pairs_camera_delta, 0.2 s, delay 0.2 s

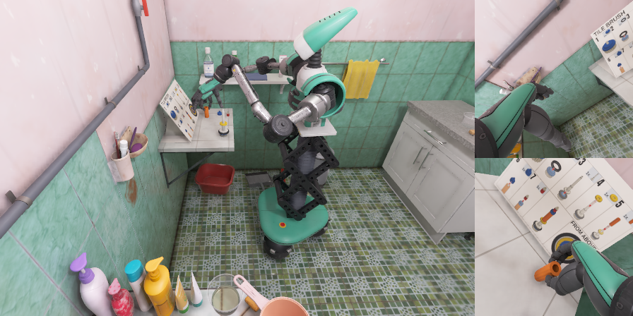R -226 -365 1794, 0 81 59, -93 21 -29, 23, tips 15 29 124, 24 68 125, 5 67 124, -10 40 61, -21 40 55. L -131 -237 1108, 0 81 59, 100 -1 2, 96, tips 15 12 123, 21 -106 124, 4 -106 125, -13 -107 122, -28 -104 102. Base. Camera 1660, 1 -81 -59

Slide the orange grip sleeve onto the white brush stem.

R: position x=+1 y=-6 z=-8 grip=-13 thumb thumb_x=+0 thumb_y=+5 thumb_z=-1 index index_x=-1 index_y=-3 index_z=-1 middle middle_x=+1 middle_y=-1 middle_z=+0 ring ring_x=+0 ring_y=+1 ring_z=-4 little little_x=+0 little_y=+1 little_z=-3 | L: position x=+0 y=+0 z=+0 | base forward=+0 left=+0 turn_left=+0.0
